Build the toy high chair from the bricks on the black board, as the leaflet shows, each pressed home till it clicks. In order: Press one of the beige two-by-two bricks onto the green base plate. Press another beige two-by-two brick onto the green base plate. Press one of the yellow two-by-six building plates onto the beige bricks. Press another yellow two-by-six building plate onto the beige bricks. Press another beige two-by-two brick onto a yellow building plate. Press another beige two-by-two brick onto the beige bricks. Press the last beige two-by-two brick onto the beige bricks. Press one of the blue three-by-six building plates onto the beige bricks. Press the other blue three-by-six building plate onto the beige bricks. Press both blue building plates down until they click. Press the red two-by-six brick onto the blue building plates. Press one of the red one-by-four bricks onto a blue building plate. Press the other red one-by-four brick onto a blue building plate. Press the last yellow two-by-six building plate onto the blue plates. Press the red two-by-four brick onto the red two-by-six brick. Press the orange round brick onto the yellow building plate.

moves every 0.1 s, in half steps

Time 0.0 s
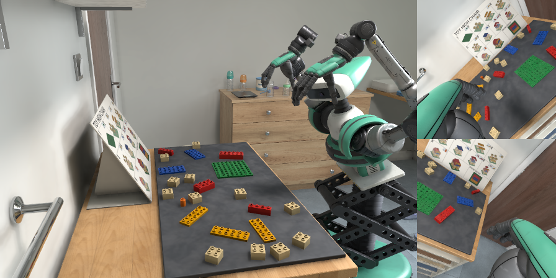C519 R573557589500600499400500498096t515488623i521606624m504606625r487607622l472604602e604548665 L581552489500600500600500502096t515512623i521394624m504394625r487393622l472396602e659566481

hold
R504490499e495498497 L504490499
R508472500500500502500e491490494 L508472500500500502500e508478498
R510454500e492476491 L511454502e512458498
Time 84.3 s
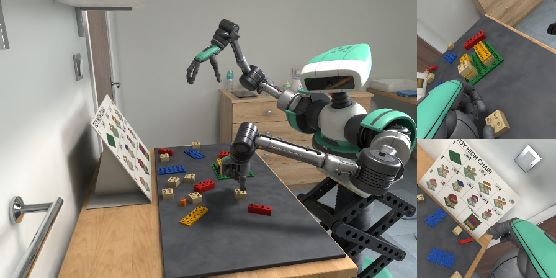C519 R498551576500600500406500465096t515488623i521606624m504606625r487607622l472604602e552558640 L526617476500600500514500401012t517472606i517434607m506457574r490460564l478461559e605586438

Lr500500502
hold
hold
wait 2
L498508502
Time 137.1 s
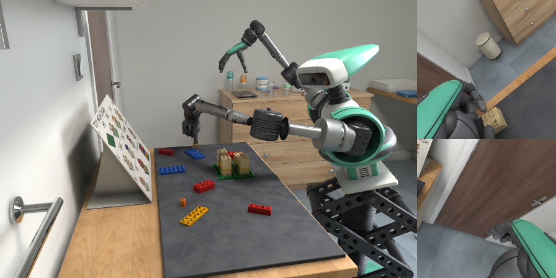C519 R530551650500600500401500516096t515488623i521606624m504606625r487607622l472604602e609559678 L486619587500600500511500401012t517472607i518434608m507456574r490460566l478461559e548576507

L500516500
L502512500
L502506500
Li499501500
L500502500500502500500
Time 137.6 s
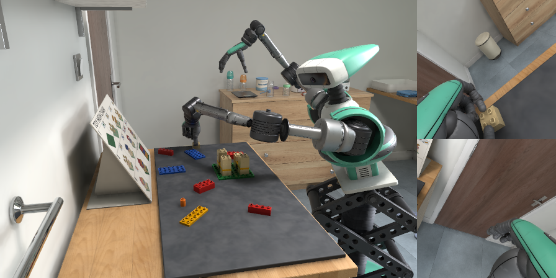C519 R531551650500600500401500516096t515488623i521606624m504606625r487607622l472604602e609559678 L487621587500600500511500401012t517472607i518434608m507456574r490460566l478461559e548577507

L500502500
hold
hold
Lt500495500i500505501
hold
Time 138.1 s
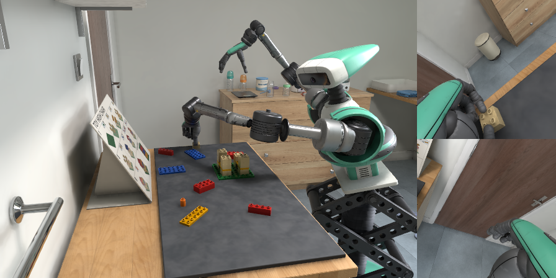C519 R531551650500600500401500516096t515488623i521606624m504606625r487607622l472604602e609559678 L487621587500600500510500401009t517470607i518437608m507456574r490460566l478461559e548577507

Li500505500
Lt500499499i500502499
Lt501495496i501506496m500500498r500499498l501500498
Lt501490495i502510495m500500497r500500497
L501496496t501489495i502510495m500500497r500500497l501500497
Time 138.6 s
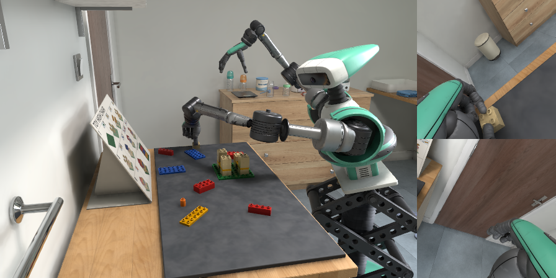C519 R530551650500600500401500516096t515488623i521606624m504606625r487607622l472604602e609559678 L487621587500600500510500401007t517470606i518438607m507456572r490460564l479461558e548577507

L505484493t501488495i502512495m500500497r500500497
L514470481500498500500t501490495i502510495m500500497r500500497l500500498
L533460461t501493497i501507497m500500497r500500497l500500498
L552458434500498500500t501495497i501506497m500500497r500500497l500499498e522464401
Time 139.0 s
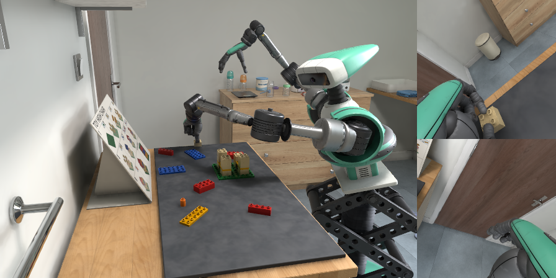C519 R530551650500600500401500516096t515488623i521606624m504606625r487607622l472604602e609559678 L490617583500600500511500401007t517470607i518438608m507456569r490460561l479461555e549575501

L569456410500496500500t500493497i501507497m500500497r500500497l500499498
L581460397t501492496i502508496m500500497l500499498
L586462392502496498500t501491496i502509496m500500497r500499498l500499498
L588468392500496498500t501490495i502510495l500499498e567494380
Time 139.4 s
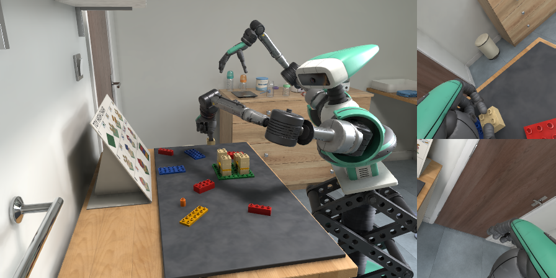C519 R530551650500600500401500516096t515488623i521606624m504606625r487607622l472604602e609559678 L505609563499600500514501401007t518469607i518438608m507456565r491460558l479459552e558570475

L587470390499496496500t501488494i502511494m500499498e578500392
L586474392499496496500i502512494r499499499e582510401
L582484395499496496500e584524411
L568492414r499499499
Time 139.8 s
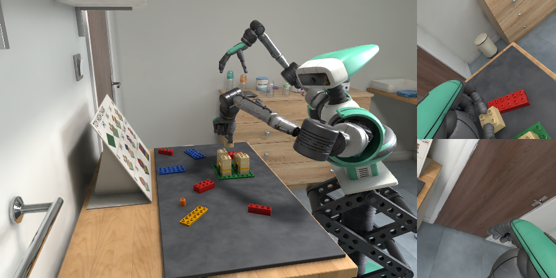C519 R530551650500600500401500516096t515488623i521606624m504606625r487607622l472604602e609559678 L522604542500600501517501401008t518469607i518438608m507455563r490458557l478458551e575572454

L549506439500498498500
L526512468
L510508488
Lt500492496i501509496r500499499
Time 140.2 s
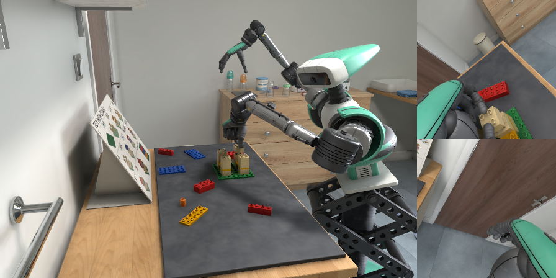C519 R530551650500600500401500516096t515488623i521606624m504606625r487607622l472604602e609559678 L528605533500600501518501402008t518469607i518438608m507455563r490458556l478458551e583575447

Lt500495497i501506497
hold
hold
L502504500500502500500
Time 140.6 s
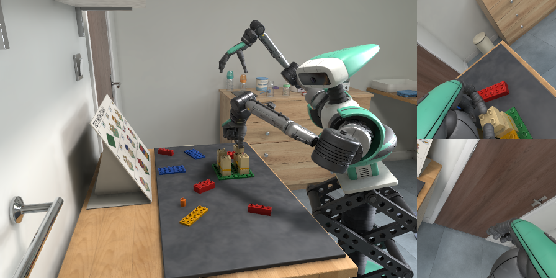C519 R530551650500600500401500516096t515488623i521606624m504606625r487607622l472604602e609559678 L528605533501600500518500402008t518469607i518438608m507455563r490457556l478458551e583575447

L502508500502504500500
L502510500502504502500
L502506500
L502506500
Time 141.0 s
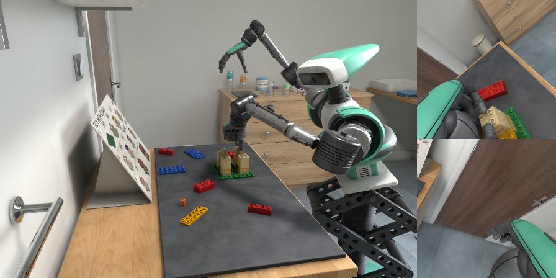C519 R530551650500600500401500516096t515488623i521606624m504606625r487607622l472604602e609559678 L529607533500600501516501401008t518469607i518438608m507455563r490457556l478458551e583576447

L500506500
L500516500496500499500
L500524500491500498500
L500532500489500498500t500494498
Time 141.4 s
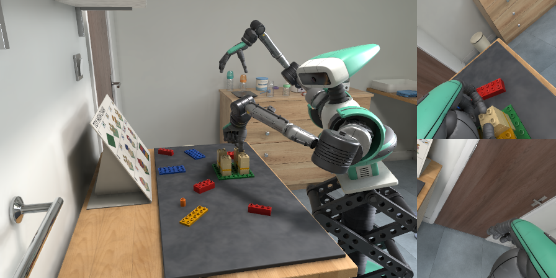C519 R531551650500600500401500516096t515488623i521606624m504606625r487607622l472604602e609558678 L529609533500600498516498401008t518469606i518438607m507455563r490457556l478458551e582576447

L500536500493500497500t500493498i501508497
L502536498508502498500t500492497i501509498
L501536496521502502500t501490496i502510497
L502534498508500500500i502511497
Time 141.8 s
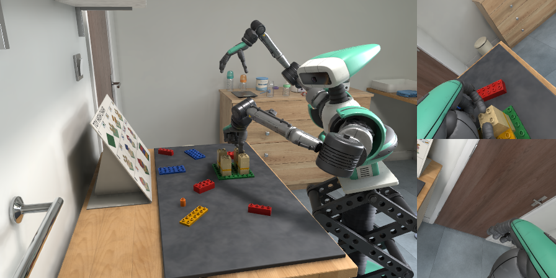C519 R531551650500600500401500516096t515488623i521606624m504606625r487607622l472604602e609559678 L529609533498600507516507402008t518468604i518436607m507455563r490457556l478458551e584578445

L500532502491500496500t501489497i502513496
L501516504i502514496
L500502502
L500500500
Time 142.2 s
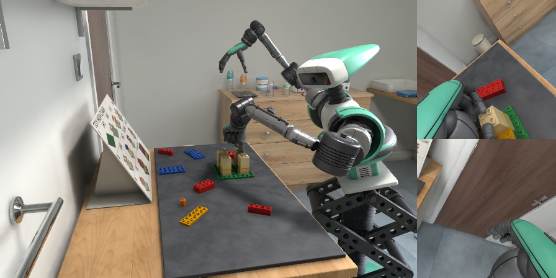C519 R530551650500600500401500516096t515488623i521606624m504606625r487607622l472604602e609559678 L529609533501600501516501401008t517469606i518438607m507455563r490457556l478458551e583578446

L500502500500500500500
hold
hold
L500502500t501491496i502509496
L500498500t500497499i500503499
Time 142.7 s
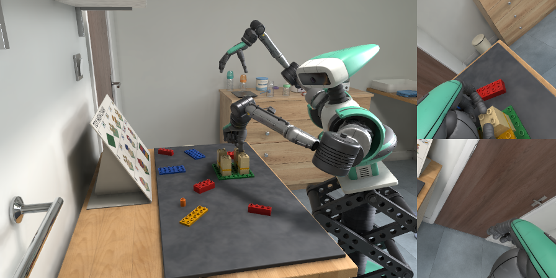C519 R531551650500600500401500516096t515488623i521606624m504606625r487607622l472604602e609559678 L529608533500600501516501401008t517469607i518438608m507455563r490457556l478458551e583578446

L500490500t500501500i500499500
L498482498t500502500e501488504
L489474498t500503500i500498500
L473472496t499505500i499494500m500501503r500501502l500501502
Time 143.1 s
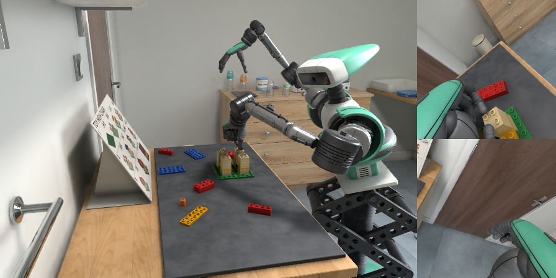C519 R530551650500600500401500516096t515488623i521606624m504606625r487607622l472604602e609558678 L528605533500600501516501401010t517471607i518437608m507455563r490457556l478458551e583576447

L439484492500498500500t499510501i499489500m500501507r500501503l500501503
L410496488500496500500t499508501m500502507r500502507
L392510484498494500500t500504499m500500506r500500505l501501505e454488542
L388516482498494500500t500501499m500500505r500500503e450488545
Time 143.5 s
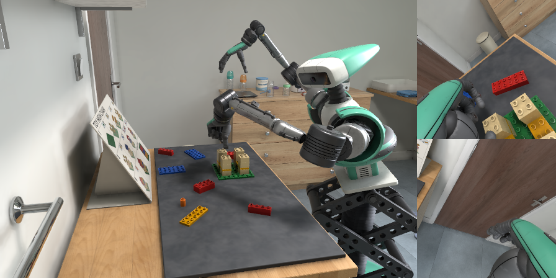C519 R530551650500600500401500516096t515488623i521606624m504606625r487607622l472604602e609559678 L512604531501600501518501402023t516480607i517426608m507457571r490459562l478460555e575573453

L388520482498494502500r500500502l500500503e447494552
L390522484498496502500r500500502l500500502e448498556
L390526484498496502500r500500502
L390528484498494502500r500500502
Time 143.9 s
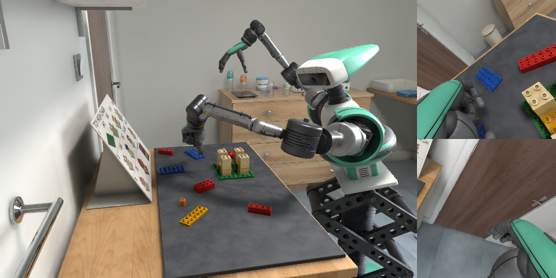C519 R530551650500600500401500516096t515488623i521606624m504606625r487607622l472604602e609559678 L489608527501600501521500402024t516480606i517426608m507457574r490459564l478460558e564573465

L392534484498494502500
L401536486498494502500r500501501l501501501
L426538489
L454534493
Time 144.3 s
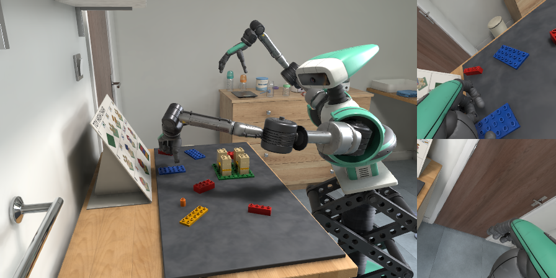C519 R530551650500600500401500516096t515488623i521606624m504606625r487607622l472604602e609559678 L470615525501600500525500403024t516480606i517426608m507457574r490460566l479461560e553577483

L479520496
hold
L500500498
hold
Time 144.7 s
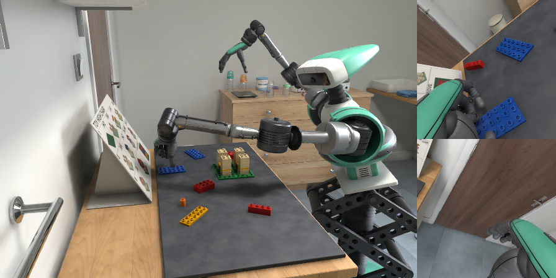C519 R530551650500600500401500516096t515488623i521606624m504606625r487607622l472604602e609559678 L467618524500600500525500403024t516480606i517426608m507457574r490460566l479461560e551578487

hold
hold
L498510502
L499522504
L501530504500502500500
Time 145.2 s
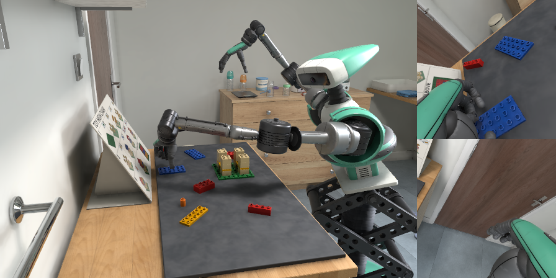C519 R530551650500600500401500516096t515488623i521606624m504606625r487607622l472604602e609559678 L467620525500600500525500403024t516480606i517426608m507457574r490460566l479461560e551579487

L500528500
L500520500
L500512500
hold
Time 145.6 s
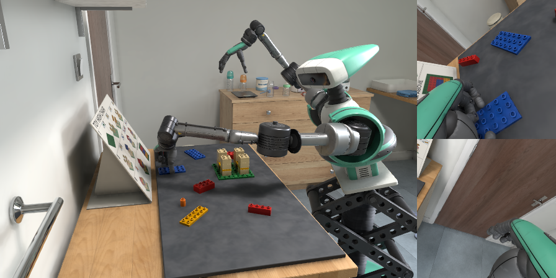C519 R530551650500600500401500516096t515488623i521606624m504606625r487607622l472604602e609559678 L467624525500600500524500403024t516480606i517426608m507457574r490460566l479461560e551582487

hold
Li499500500
hold
L502502500t500498500i500503500
Lt500496500i500505500
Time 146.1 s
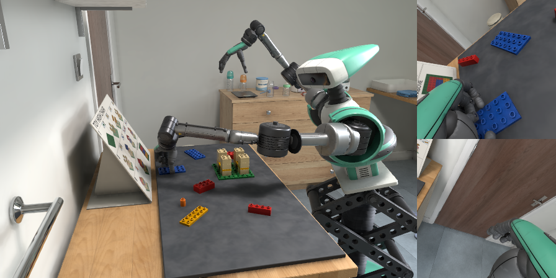C519 R530551650500600500401500516096t515488623i521606624m504606625r487607622l472604602e609559678 L467624525500600500524500403022t517479606i517428607m507457574r490460566l479461560e551582486

hold
Lt501496500i500500501
Lt500497499i500503499l500500499
Lt500493497i501508497m500500497r500500497l500500498
L500500500t501489496i502512495l501500497
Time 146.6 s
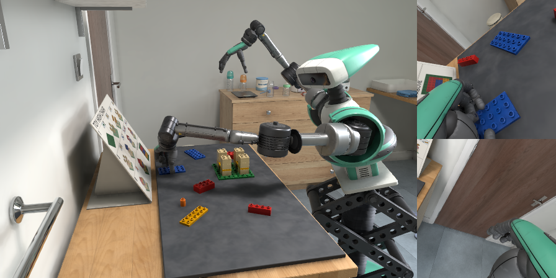C519 R530551650500600500401500516096t515488623i521606624m504606625r487607622l472604602e609559678 L467624525500600500524500403019t517477606i517430607m507457572r490460564l479461558e551582486

L500490500m500500497r500500497
L502476500t501490497i502510497m500500497r500500497l501499497e500482502
L510452498t501494498i501506498m500500497r500500497
L522432497t500495498i501505499m500500497r500500497l500500498
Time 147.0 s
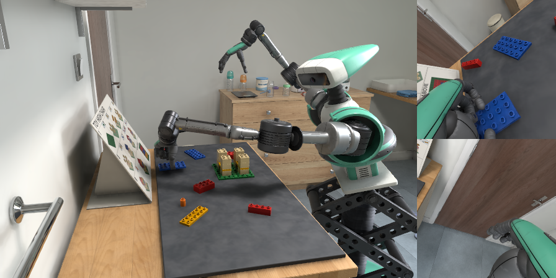C519 R530551650500600500401500516096t515488623i521606624m504606625r487607622l472604602e609559678 L468618525500600500524500403019t517477606i517430607m507457568r490460561l479460555e552579486

L552426493500502500500m500500497r500499497l500500498
L582430491m500500497l500500498
L607444486500504500500i501506498m500500497r500499498l500499498e565472392
L621456485t500494498i501507497r500499498e578484394
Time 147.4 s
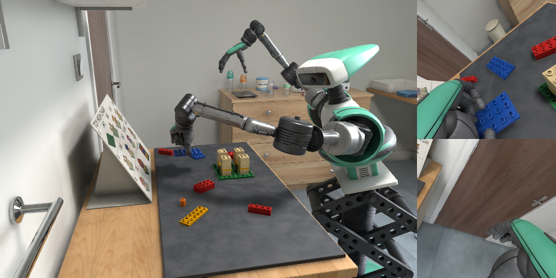C519 R530551650500600500401500516096t515488623i521606624m504606625r487607622l472604602e609559678 L482606523499600499522500403019t517477606i517429608m507457565r490459558l479460553e561573469

L630470485502504498500t500492498i501509497m500499498l500499499e580500404
L632482485502504498500t501491497i502510496r500499499l500499499e582512415
L628488486502506498500t501490497i502511496m500499499r499499499e581514428
L621496485t501488496i502512495m500499499r499499499l500499499
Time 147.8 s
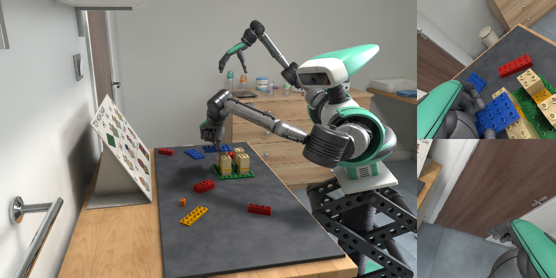C519 R530551650500600500401500516096t515488623i521606624m504606625r487607622l472604602e609559678 L511602519499600500519500402019t517477607i517430608m507456563r490458556l478459551e578574451

L596504488
L566510492500502498500i502513495r500499499
L534510497
L512504500500502498500i502512495
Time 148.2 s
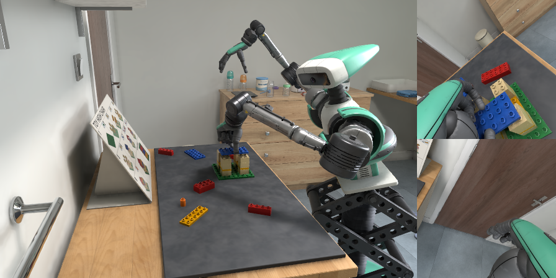C519 R530551650500600500401500516096t515488623i521606624m504606625r487607622l472604602e609559678 L523603518499600500518500402020t517477607i517430608m507455563r490457556l478458551e587578444

L502500500t500492498i501508497
Lt500494498i501506498
hold
hold
L502506500502502498500
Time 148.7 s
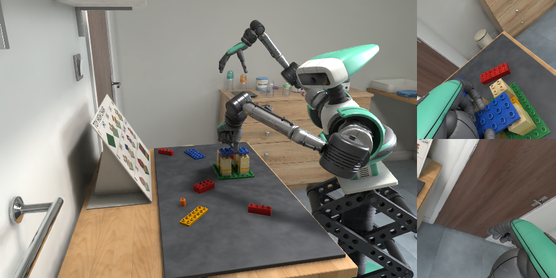C519 R530551650500600500401500516096t515488623i521606624m504606625r487607622l472604602e609559678 L523603518499600500518500402020t517477607i517430608m507455563r490457556l478458551e587578444

L504510499502504498500
L504510497
L502506500
L502506500
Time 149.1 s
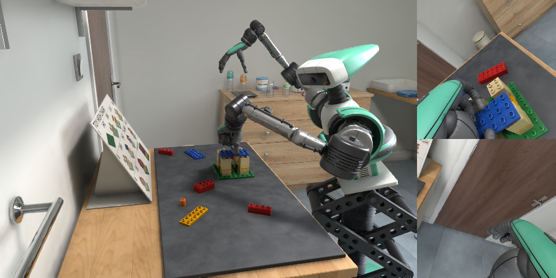C519 R530551650500600500401500516096t515488623i521606624m504606625r487607622l472604602e609559678 L524605518501600500516500401020t517477607i517430608m507455563r490457556l478458551e588579444

L502506500
L502514498504500501500
L500520498509500502500
L500528498513500503500t501494499i501507498
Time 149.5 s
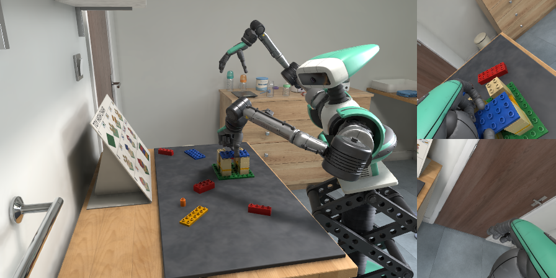C519 R531551650500600500401500516096t515488623i521606624m504606625r487607622l472604602e609559678 L524606518499600503516504401020t516477606i517429607m507455563r490457556l478458551e589580443

L500534498515500501500t501493499i501509497
L500540500504502499500t501492499
L498544502493502495500t501491499i502512496
L498544502495502497500t501490500i502513496
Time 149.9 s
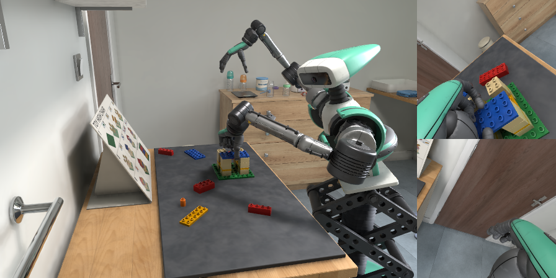C519 R531550650500600500401500516096t515488623i521606624m504606625r487607622l472604602e609559678 L524607517497600507516507402019t516476603i517428607m507455563r490457556l478458551e590581442

L498544500505500497500i502515496
L498544500504500497500
L498540502497502495500t502490500
L497522505488504492500t502490500
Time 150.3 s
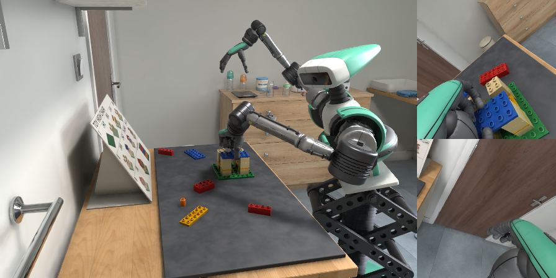C519 R531551650500600500401500516096t515488623i521606624m504606625r487607622l472604602e609559678 L524607517497600508517508402019t516475603i517427607m507455563r490457556l478458551e591581442

L497504505484502493500
L499500504
L500502502496500499500
hold
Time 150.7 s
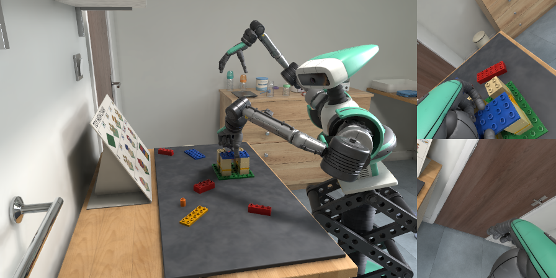C519 R530551650500600500401500516096t515488623i521606624m504606625r487607622l472604602e609559678 L524607518500600501516501401020t516477606i517430608m507455563r490457556l478458551e588580443

hold
L500502500t501490497i502509497
L500498500t500497499i500503499
L500492500t500501500i500499500
L498482500500498500500t500502500
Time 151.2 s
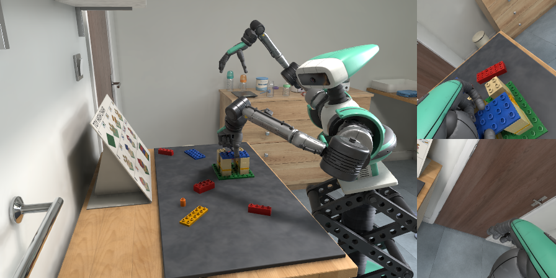C519 R530551650500600500401500516096t515488623i521606624m504606625r487607622l472604602e609559678 L524606518500600500516500401020t516477607i517430608m507455563r490457556l478458551e588579444

L492472510500488500500t500503500i500498500
L484472522500476500500i500496500m500501503r500501502l500501501
L471484537500456500500m500501506r500503503l501503503e486478513
L462496551500440500500r500502506l500501504
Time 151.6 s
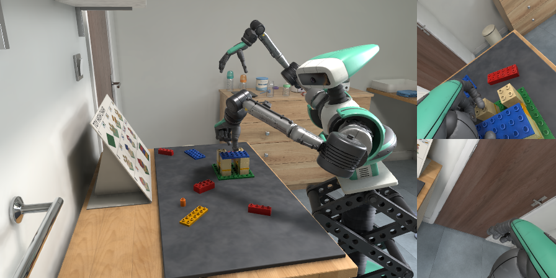C519 R531551650500600500401500516096t515488623i521606624m504606625r487607622l472604602e609559678 L520602522500600500533500405024t516480607i517426608m507456566r490459557l478460552e586577445

L457504558500432500500m500500506r500501504l500501503
L455510558500430500500m500500506l501500506
L453514559500430502500r500500502
L453516559500428502500r500500502e456458546
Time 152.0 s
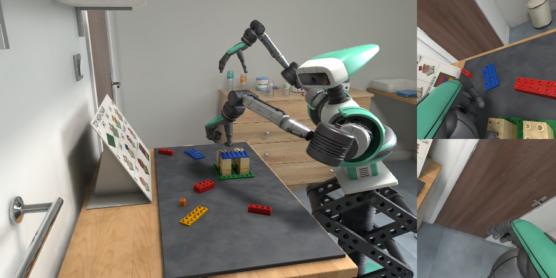C519 R530551650500600500401500516096t515488623i521606624m504606625r487607622l472604602e609559678 L511603533501600500573500432024t516480607i517426608m507456573r490460562l479461558e579571451

L455518560500428500500r500500502l500500501
L453518561498428500500r500500502
L453520561498430500500r500500502
L453522559498430502500m499500501r500500502
